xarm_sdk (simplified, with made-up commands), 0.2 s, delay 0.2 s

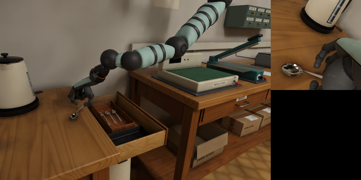R 702 -58 840, 10 5 -99, 63 -78 3, 13, tips 16 27 108, 23 66 109, 5 43 75, -11 40 67, -27 38 59. Base. Camera 855 612 1161, -50 -80 -35, -86 51 4
arm.set_servo_cartesian([702.0, -58.0, 839.9, 178.5, -5.9, 39.2])
arm.set_gripper_position(115)
arm.move_thumb(15.7, 27.0, 108.2)
arm.move_index(22.7, 66.4, 109.3)
arm.move_middle(5.0, 43.3, 74.7)
arm.move_ring(-11.3, 40.1, 66.5)
arm.move_little(-27.1, 37.9, 59.4)
base.move(0.0, 0.0, 0.0)

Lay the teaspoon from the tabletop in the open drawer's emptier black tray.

arm.set_servo_cartesian([711.0, -82.6, 808.4, 177.4, -6.2, 39.3])
arm.move_thumb(15.6, 27.2, 108.5)
arm.move_index(22.6, 66.7, 109.3)
arm.move_middle(5.0, 43.9, 74.4)
arm.move_ring(-11.3, 40.2, 66.5)
arm.move_little(-26.8, 38.0, 59.3)
